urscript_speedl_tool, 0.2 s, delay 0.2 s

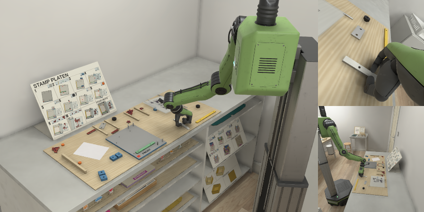R 145 1065 1687, 0 100 0, 79 0 61, 2, tips 18 34 106, 19 59 108, 7 44 69, -10 41 61. Base. Camera 1067, 1 49 87, 100 -2 0

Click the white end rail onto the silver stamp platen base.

speedl(in_tool([0.001, -0.002, -0.056, -0.04, 0.06, -0.02]), a=5)
rq_move(255)
set_thumb([0.000, 0.000, 0.000])
set_index([0.000, 0.000, 0.000])
set_middle([0.000, 0.000, -0.010])
set_ring([0.000, 0.003, -0.008])
set_base([0.000, 0.000, 0.00])
